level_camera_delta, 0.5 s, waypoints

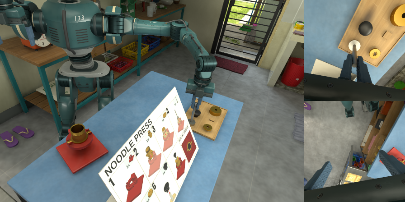R -498 313 733, 0 100 0, 100 0 5, 110. L 233 542 686, 0 100 -1, 97 0 -25, 12. Base. Camera 662, 4 61 79, 100 -7 0

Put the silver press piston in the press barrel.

L462401493500500500488 B500500500
